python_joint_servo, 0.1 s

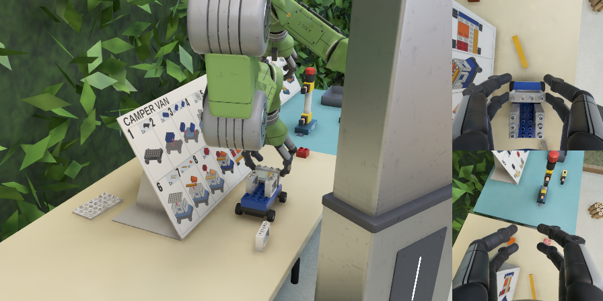R joints -12 -31 62 84 113 115 -79, 499 -234 260, 41 -40 -82, -71 -71 0, 32, tips 18 -24 147, 18 24 147, -18 24 147, -18 -24 146. L joints -47 -45 49 88 159 86 -127, 290 -48 95, 19 -29 -94, -84 -53 0, 51, tips 18 34 146, 18 -34 146, -18 -37 147, -18 36 147. Torso joints 833. Base. Camera -573 688 629, 75 -52 -40, -57 -82 0
right.servo_j([-0.204, -0.533, 1.075, 1.467, 1.979, 2.000, -1.370])
right.gripper.move(0.032)
right.move_thumb(0.018, -0.024, 0.147)
right.move_index(0.018, 0.024, 0.147)
right.move_middle(-0.018, 0.024, 0.147)
right.move_ring(-0.018, -0.024, 0.146)
left.servo_j([-0.816, -0.777, 0.851, 1.538, 2.768, 1.503, -2.208])
left.gripper.move(0.051)
left.move_thumb(0.018, 0.034, 0.146)
left.move_index(0.018, -0.034, 0.146)
left.move_middle(-0.018, -0.037, 0.147)
left.move_ring(-0.018, 0.036, 0.147)
torso.move(0.833)
base.move(0.000, 0.000, 0.000)

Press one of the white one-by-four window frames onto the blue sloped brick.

right.servo_j([-0.203, -0.532, 1.076, 1.466, 1.979, 2.001, -1.372])
right.move_middle(-0.018, 0.024, 0.146)
left.servo_j([-0.815, -0.769, 0.836, 1.523, 2.779, 1.485, -2.203])
left.gripper.move(0.052)
left.move_middle(-0.018, 0.003, 0.134)
left.move_ring(-0.018, -0.004, 0.134)
